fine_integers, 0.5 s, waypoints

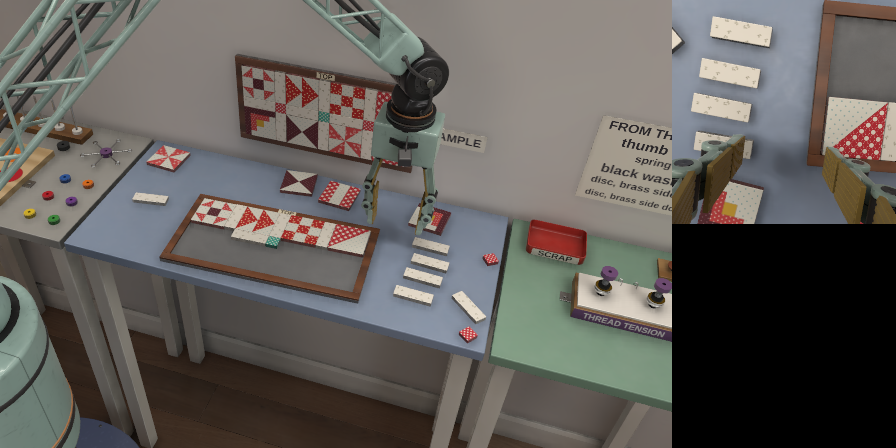R 542 -646 77, 0 1 -100, -1 100 1, 88. Base. Camera -482 -810 972, 72 20 -67, 30 -95 3
54241,-64596,7672,206,-31369,-147,8832,0,0,0

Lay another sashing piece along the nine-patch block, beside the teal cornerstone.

55506,-72441,5899,-332,-31410,-34,8832,0,-4,0
